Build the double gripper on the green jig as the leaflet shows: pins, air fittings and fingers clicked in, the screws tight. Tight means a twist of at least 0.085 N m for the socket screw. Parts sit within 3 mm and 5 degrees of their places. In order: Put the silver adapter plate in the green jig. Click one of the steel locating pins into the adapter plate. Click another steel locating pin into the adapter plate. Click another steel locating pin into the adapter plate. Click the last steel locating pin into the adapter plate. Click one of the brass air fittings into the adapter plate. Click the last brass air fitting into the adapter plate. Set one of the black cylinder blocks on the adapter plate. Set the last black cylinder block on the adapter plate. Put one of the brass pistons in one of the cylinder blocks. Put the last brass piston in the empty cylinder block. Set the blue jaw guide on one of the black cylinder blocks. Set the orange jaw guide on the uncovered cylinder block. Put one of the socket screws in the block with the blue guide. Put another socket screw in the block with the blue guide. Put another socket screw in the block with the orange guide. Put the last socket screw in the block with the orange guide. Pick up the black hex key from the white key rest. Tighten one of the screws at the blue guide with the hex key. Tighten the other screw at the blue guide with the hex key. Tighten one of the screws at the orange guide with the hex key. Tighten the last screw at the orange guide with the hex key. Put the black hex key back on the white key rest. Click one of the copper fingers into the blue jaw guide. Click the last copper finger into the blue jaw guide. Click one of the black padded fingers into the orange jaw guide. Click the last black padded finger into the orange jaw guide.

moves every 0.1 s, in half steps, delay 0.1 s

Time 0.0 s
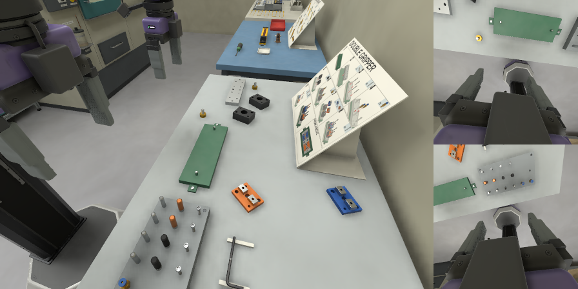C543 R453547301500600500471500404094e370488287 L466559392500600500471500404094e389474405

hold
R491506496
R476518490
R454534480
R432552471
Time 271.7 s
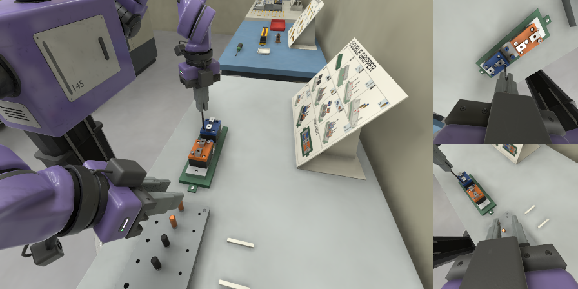C543 R480574300549571551572501431027e372543254 L489582376500600499407500464005e472484448

L498504499500652500500e552568538
L498504499500652500500
L498504499499652502500
L499504502499652502500e537566526
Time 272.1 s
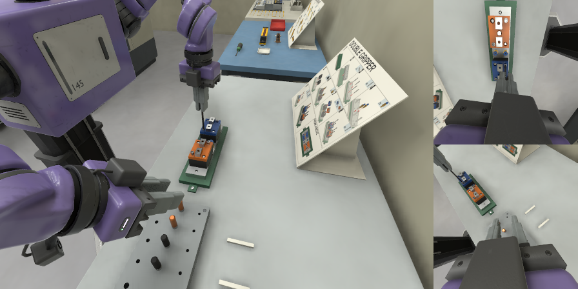C543 R480574300549571551572501431027e372543254 L489582377500600499413500550005e480495454

L497504501499652502500
L497504501499652502500
L497504501499652504500e526564515
L497504501499652504500
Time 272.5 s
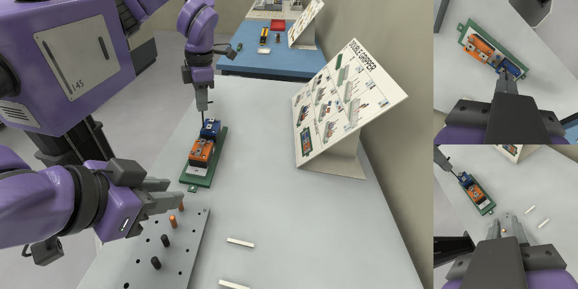C543 R481574300549571551572501431027e372543254 L489582377499600500484499599005e486504457

L497504501499652502500
L499504502499652502500e520558510
L499504502499648502500
L499504502499628502500
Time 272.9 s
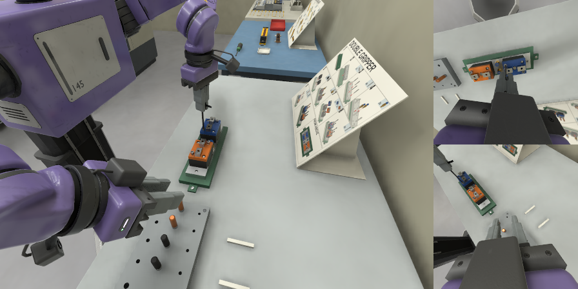C543 R480574300549571551572501431027e372543254 L489582377499600501567500574005e489514459

L499502502499600502500e510540502
L497492501500562500500
L498484499500528500500
L498482499500486500500
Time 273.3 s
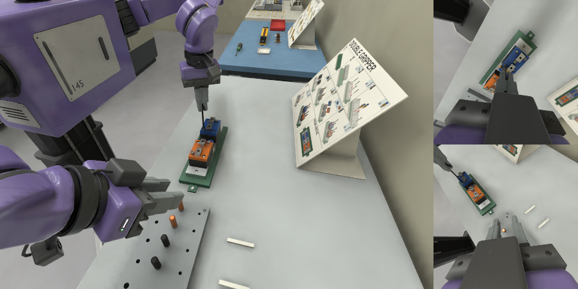C543 R481574300549571551572501431027e372543254 L489582377500600502598500520005e491521460

L498488499500450500500
L500496500500410500500e491468501
L500498500500378500500
L500498500500360500500
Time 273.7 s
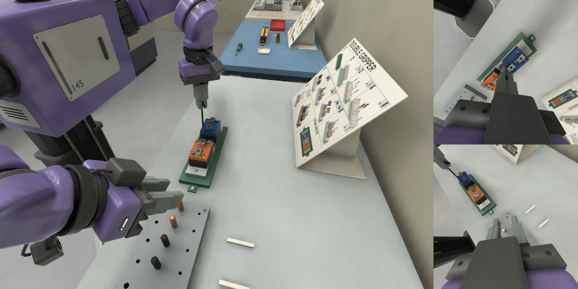C543 R480574300549571551572501431027e372543254 L489580377499600502591500541005e490517459

L500498500502352501500e483450495
L498500499500350500500
L498500499500348500500
L500500500500350500500e473444491
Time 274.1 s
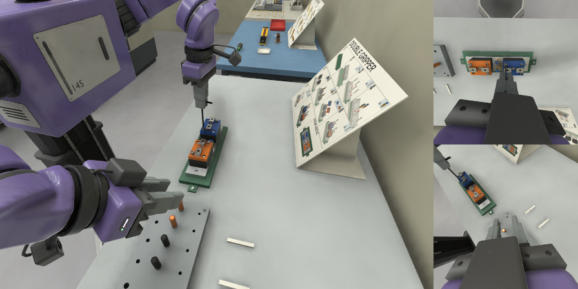C543 R480574300549571551572501431027e372543254 L489580377498600501530500595005e487509459

L502498501500350500500
L500498500499350502500e470446484
L500498500500348500500
L500500500502348501500e463442474
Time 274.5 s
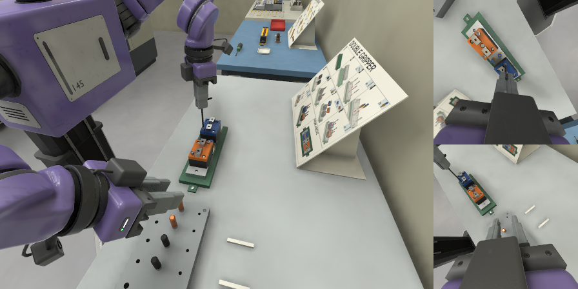C543 R480574300549571551572501431027e372543254 L489580376498600499445500583005e482499457

L503500499502350501500
L503498499500350500500
L503498499500350500500e448440462
L500498500500350500500
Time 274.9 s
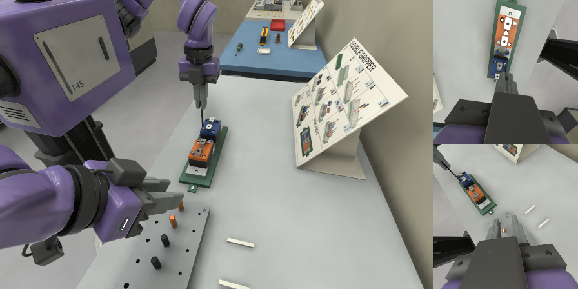C543 R481574300549571551572501431027e372543254 L489580376500600498400500498005e473485450

L499500502500350500500
L501500503500350500500e437450447
L502500501500348500500
L502498501500348500500
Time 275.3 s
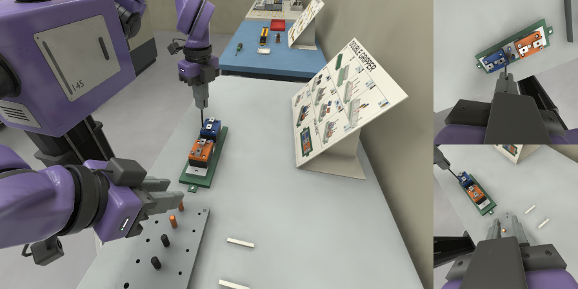C543 R480574300549571551572501431027e372543254 L489580376501600499430500428005e465478443

L502498501500350500500e433468436
L501498503500350500500
L501500503500354500500
L501500503500374500500
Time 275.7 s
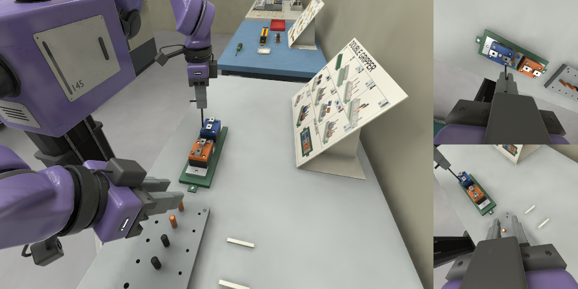C543 R480574300549571551572501431027e372543254 L489580376502600500512500401005e453472432

L500500500500402500500
L500502500500442500500
L500504500500472500500
L499508502
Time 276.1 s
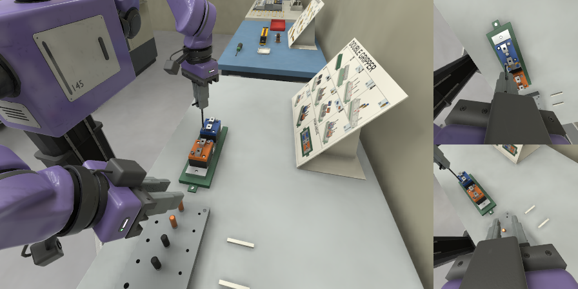C543 R480574300549571551572501431027e372543254 L489580377501600501569500427005e445471424

L499508502
L499508502
L500508500
L500508500
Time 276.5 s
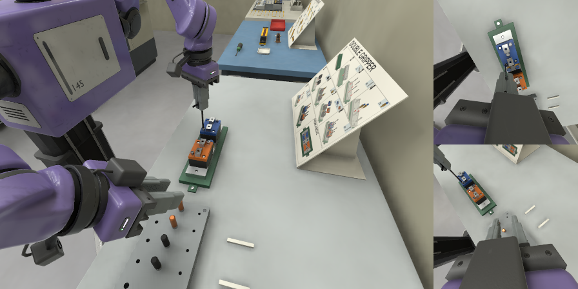C543 R480574300549571551572501431027e372543254 L489581377501600501572500430005e445471423

L500510500
hold
hold
hold
L500500500e506500507
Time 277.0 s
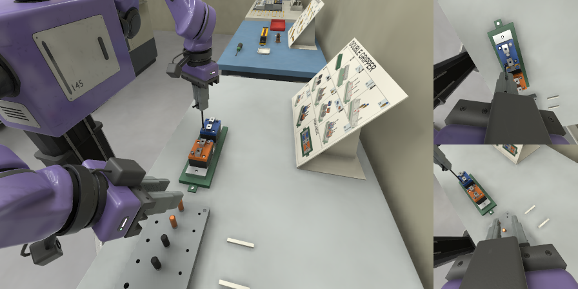C543 R480574300549571551572501431027e372543254 L489581377501600501572500430005e445471423

L500492500
L500484500
L499478502
hold
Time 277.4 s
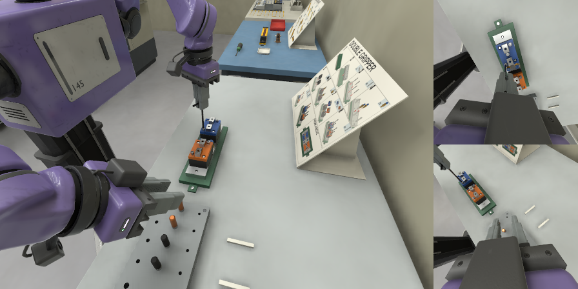C543 R481574300549571551572501431027e372543254 L489580377501600501572500430005e445471424

hold
L500498500
hold
hold
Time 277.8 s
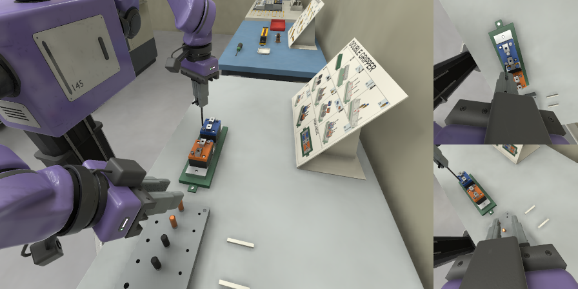C543 R480574300549571551572501431027e372543254 L489578377501600501571500430005e445471425

hold
hold
hold
hold
L502506501501500498500
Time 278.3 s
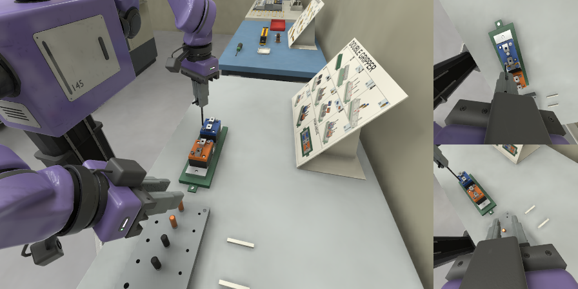C543 R480574300549571551572501431027e372543254 L489578377501600501571500430005e445471425

L503514499
L500518500
L500516500501500498500
L500514500
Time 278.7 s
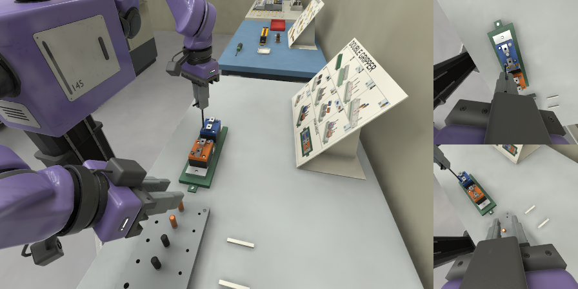C543 R480574300549571551572501431027e372543254 L489580377502600502571500430005e445471423

L500510500
L500508500
hold
hold
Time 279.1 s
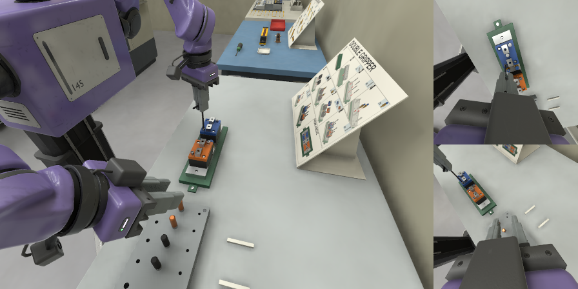C543 R480574300549571551572501431027e372543254 L489582377502600502571500430005e445472422

L499502502500524500500
L499502502500554500500
L499502502500594500500
L500502500499624502500e559512558
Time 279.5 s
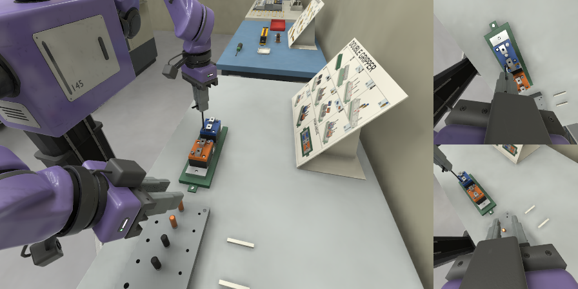C543 R480574300549571551572501431027e372543254 L489582377503600501558499418005e446472424

L500502500501642503500
L500502500501648503500
L500504500499650502500e576534574
L498504499499650502500
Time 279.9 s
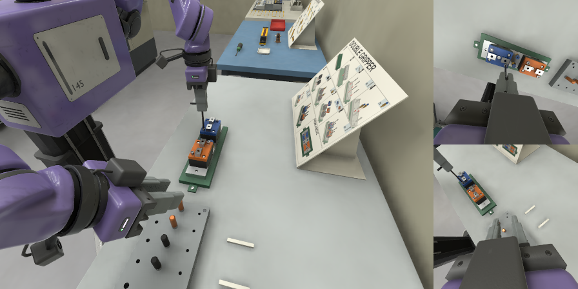C543 R480574300549571551572501431027e372543254 L489582376503600499480500402005e456474433

L497504501499650502500
L497504501501650503500e572556563
L497504501501652503500
L497504501500652500500
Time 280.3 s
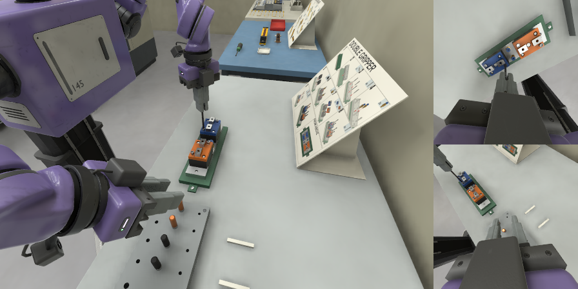C543 R480574300549571551572501431027e372543254 L489582376501600498411500454005e468481445

L497504501499652502500e559566545
L497504501499650502500
L498504499499650502500e549570533
L498504499499650502500
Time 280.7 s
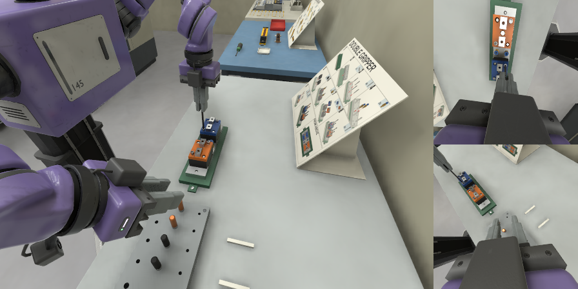C543 R481574300549571551572501431027e372543254 L489582376499600499414500550005e479494454

L497504501499652502500
L497504501499652502500e535564520
L497504501499652502500
L497504501499646502500
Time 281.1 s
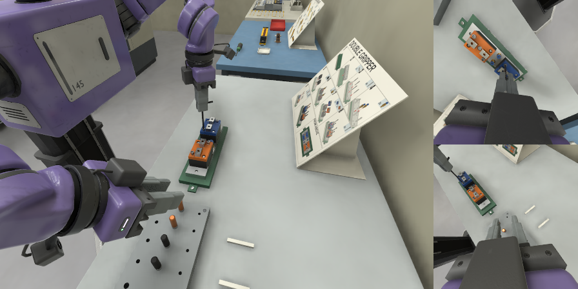C543 R480574300549571551572501431027e372543254 L489582377498600501485499599005e485504457

L497504501499626502500e522550509
L497504501499600502500
L497504501501576503500
L497504501501562503500
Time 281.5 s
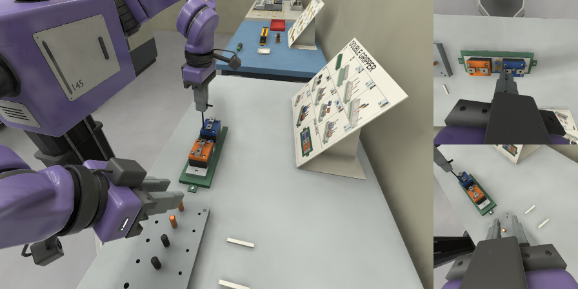C543 R480574300549571551572501431027e372542254 L489582377499600501544499590005e488509458

L497504501502564501500e510528502
L497504501502574501500
L499504502502584501500
L499504502501586503500
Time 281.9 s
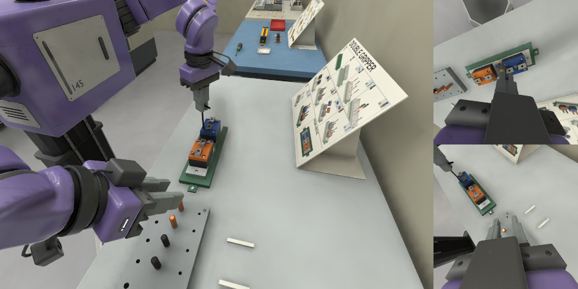C543 R480574300549571551572501431027e372543254 L489582377499600502575499566005e489514458

L499504502499576502500
L499504502500560500500e506526500
L499504502500538500500
hold
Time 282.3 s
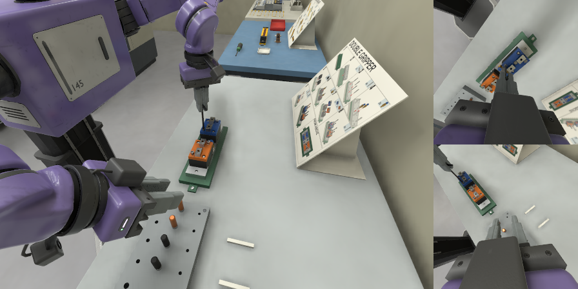C543 R480574300549571551572501431027e372543254 L489582377500600502595500531005e490518459

hold
hold
L497502501503504499500
hold
hold
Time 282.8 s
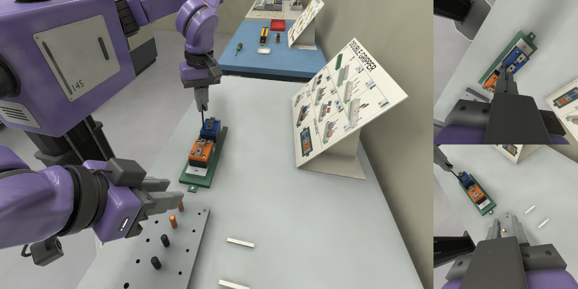C543 R480574300549571551572501431027e372543254 L489582377500600502596500527005e491519459

hold
L497502501502492501500
L497502501502480501500
L497502501502472501500
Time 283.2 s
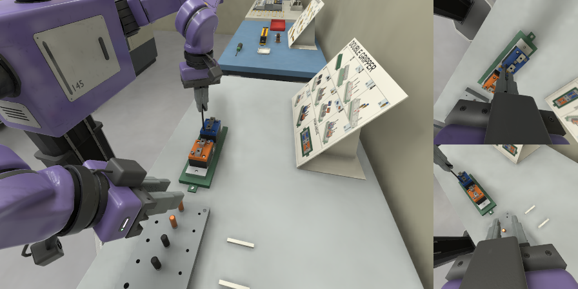C543 R480574300549571551572501431027e372543254 L489582377500600502596500529005e491519459

L497500501500470500500
L499496502500476500500
L499492502
L499484502
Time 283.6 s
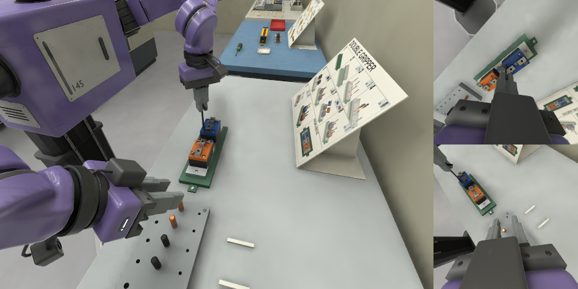C543 R480574300549571551572501431027e372543254 L489582377500600502590499544005e490517459

L500480500502496501500
L498480499500476500500
L498484499500450500500e494480500
L500488500500414500500e489470500
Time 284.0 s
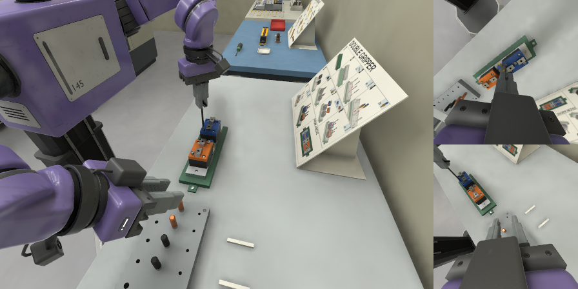C543 R480574300549571551572501431027e372543254 L489579377499600503586499551005e489514459

L500490500500386500500e484458496
L500490496500368500500e480448492
L501490492500360500500e477444488
L503492486500358500500e475444481
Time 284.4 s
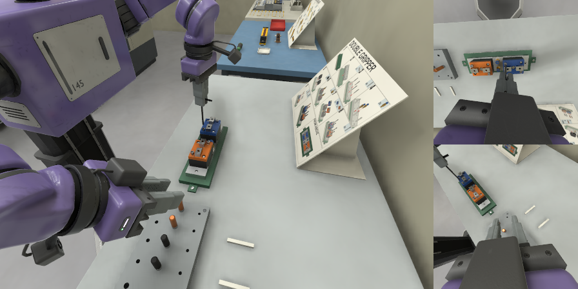C543 R481574300549571551572501431027e372543254 L489577376498600501537499593005e487508458

L505492483500356500500e474444474
L507494477500358500500e472444467
L509492473500358500500e469444460
L510492470500358500500e465444454
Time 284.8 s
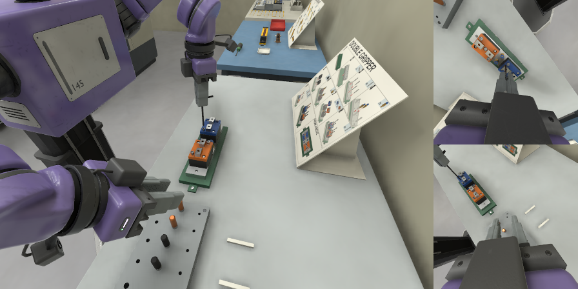C543 R480574300549571551572501431027e372543254 L490576373498600499446499584005e481496453

L509494467500358500500e462444448
L512494466500358500500e458446442
L512496466500358500500e454448438
L512496466500356500500e450452437
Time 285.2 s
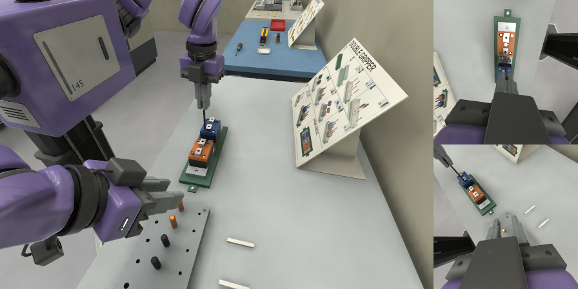C543 R480574300549571551572501431027e372543254 L491575368499600498403499526005e476489446

L510496470500358500500e447456434
L509498471500358500500e442460434
L510498476499358497500e441466433
L507500481501358498500
